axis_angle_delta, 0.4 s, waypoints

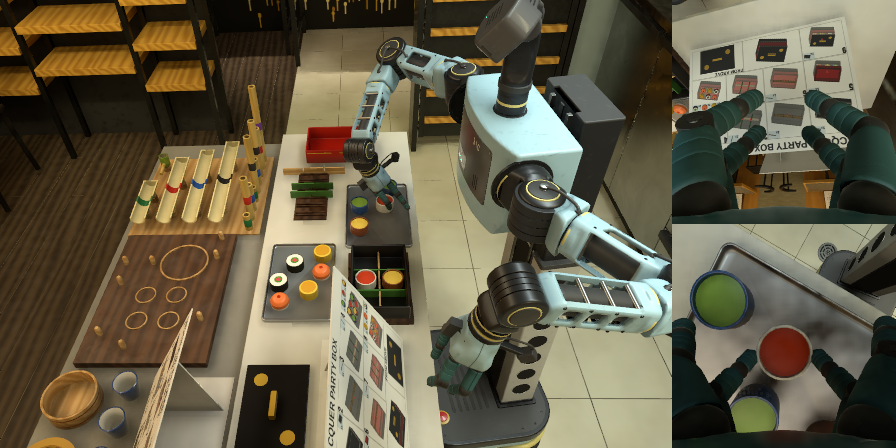R 249 -283 850, -40 -16 -90, -37 93 0, 112, tips 18 -79 124, 19 80 124, -19 33 131, -19 -32 132. L 298 480 1120, 32 -12 -94, 35 94 0, 34, tips 19 25 131, 19 -25 131, -19 -25 131, -19 25 131. Base. Camera 490 948 1898, -5 -73 -68, -99 11 -5

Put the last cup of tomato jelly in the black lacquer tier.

right position: -0.6 4.2 3.3; rotation: 0.04 -0.21 0.98 0.5; thumb: 0.0 0.0 0.0; middle: 0.0 -0.5 -0.1; ring: 0.0 0.5 -0.1
left position: -0.1 0.0 0.0; rotation: 0.11 0.99 -0.08 0.2; gripper: 3.4; thumb: 0.0 0.0 0.0; index: 0.0 0.0 0.0; middle: 0.0 0.0 0.0; ring: 0.0 0.0 0.0
base: 0.0 0.0 0.0
